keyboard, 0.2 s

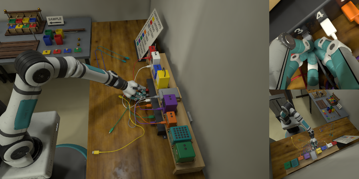R 60 884 662, 73 68 7, -68 73 -7, 1, tips 0 -13 143, 13 -3 149, 5 4 145, -6 3 145, -14 -4 148. Base. Camera 906, 1 78 63, 100 -1 0

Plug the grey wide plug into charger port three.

> d2 l1 z2 thumb 0 1 0 index -1 1 -1 little 1 0 0
